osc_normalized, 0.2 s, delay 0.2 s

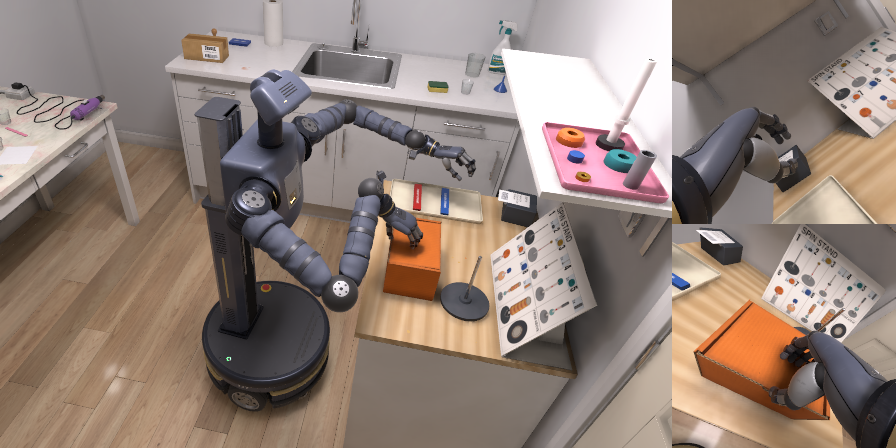R 477 -9 142, 2 14 -99, 100 8 3, 50, tips 15 17 124, 21 81 126, 4 84 125, -12 83 122, -27 85 109. L 646 365 179, 68 -19 -71, -69 17 -70, 32, tips 15 -24 124, 23 -70 125, 6 -71 125, -10 -40 66, -21 -39 60. Base. Camera 509 -1111 1079, -17 75 -64, 96 26 6

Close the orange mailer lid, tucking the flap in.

[0.020, -0.013, 0.146, 0.015, -0.020, 0.043, -0.26, 0.000, 0.000, 0.000, 0.000, 0.000, 0.000, 0.000, 0.000, 0.000, 0.000, 0.000, 0.000, 0.000, 0.000, 0.000, 0.150, 0.166, -0.062, -0.012, -0.118, 0.096, 0.33, 0.000, 0.000, 0.000, 0.000, 0.000, 0.000, 0.000, 0.000, 0.000, 0.000, 0.000, 0.000, 0.000, 0.000, 0.000, 0.000, 0.000, 0.000]
